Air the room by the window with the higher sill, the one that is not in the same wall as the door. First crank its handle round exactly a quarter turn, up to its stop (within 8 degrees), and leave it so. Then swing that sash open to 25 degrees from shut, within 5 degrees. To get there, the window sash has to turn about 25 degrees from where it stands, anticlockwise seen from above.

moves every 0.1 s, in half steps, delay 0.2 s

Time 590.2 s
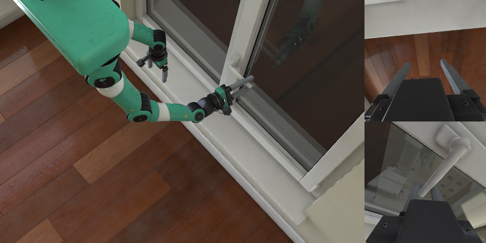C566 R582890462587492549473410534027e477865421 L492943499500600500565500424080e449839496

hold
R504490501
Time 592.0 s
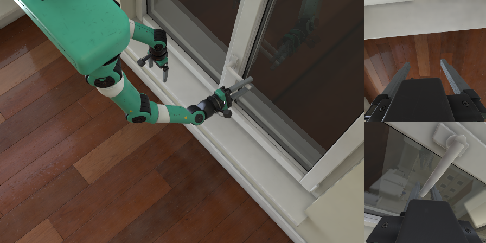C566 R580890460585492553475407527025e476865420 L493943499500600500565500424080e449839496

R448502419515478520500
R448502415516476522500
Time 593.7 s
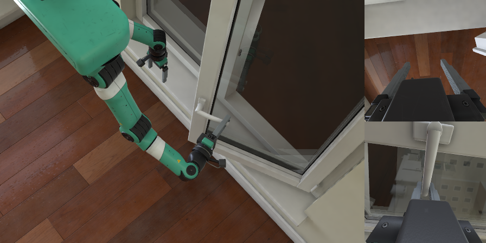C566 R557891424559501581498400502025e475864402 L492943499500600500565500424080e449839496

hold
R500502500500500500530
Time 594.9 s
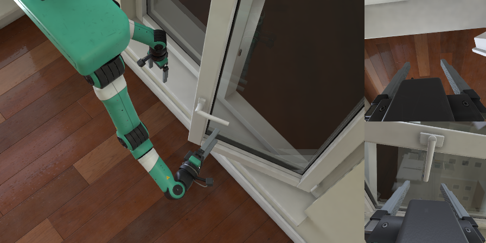C566 R545891407560500580497400502080e472863395 L493943499500600500565500424080e449839496

hold
hold
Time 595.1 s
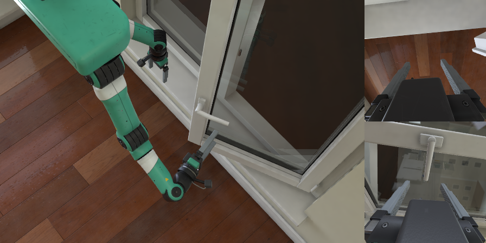C566 R544891406559500580497400502080e472863395 L493943499500600500565500424080e449839496

hold
hold
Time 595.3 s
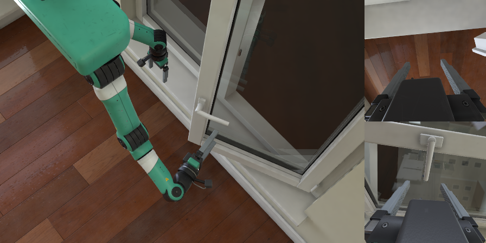C566 R544891406559500580497400502080e473863395 L493943499500600500565500424080e449839496

hold
hold
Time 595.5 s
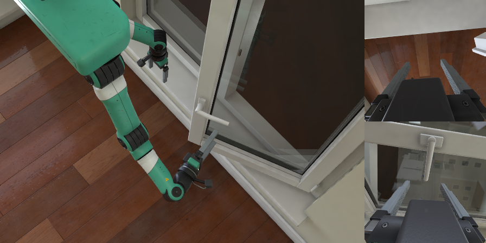C566 R544891406559500581497400502080e473863395 L493943499500600500565500424080e449839496

hold
hold
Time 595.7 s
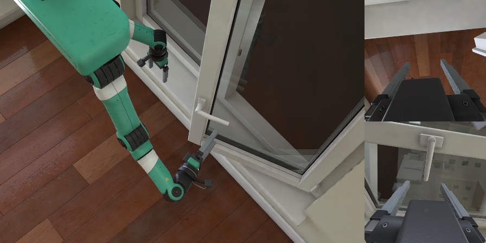C566 R544891406559500581497400502080e473863395 L493943499500600500565500424080e449839496

done
